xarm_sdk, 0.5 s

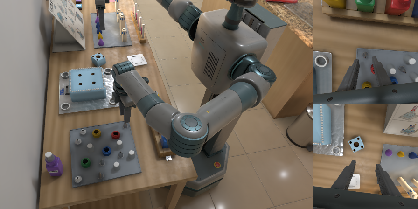R 458 -498 1067, 0 0 -100, -26 -96 0, 56. L 540 32 937, 0 0 -100, -3 100 0, 36. Base. Camera 768 632 1767, -35 -55 -75, -89 45 9
right.set_servo_cartesian([457.9, -497.5, 1067.1, -180.0, -0.2, -15.3])
right.set_gripper_position(373)
left.set_servo_cartesian([540.4, 31.6, 936.9, -180.0, -0.2, -178.3])
left.set_gripper_position(242)
base.move(0.0, 0.0, 0.0)

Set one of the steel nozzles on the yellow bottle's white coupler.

right.set_servo_cartesian([457.7, -497.6, 1067.4, -180.0, -0.2, -15.3])
left.set_servo_cartesian([539.3, 29.9, 919.4, -180.3, -0.1, -183.5])
left.set_gripper_position(222)
